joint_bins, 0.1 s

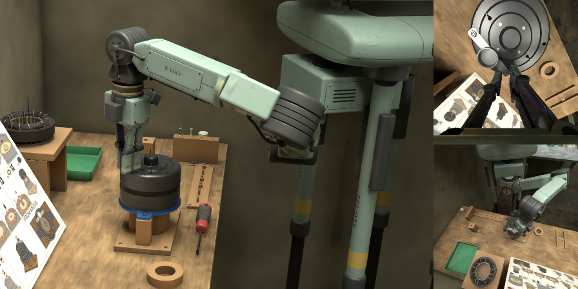R joints -67 114 68 113 59 99 98, 619 19 183, 0 0 -100, -48 88 0, 14. Torso joints 597. Base. Camera 954 1372 768, -34 -87 -36, -94 34 6

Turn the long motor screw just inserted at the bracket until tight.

127 128 128 129 128 128 89 30 128 128 128 128
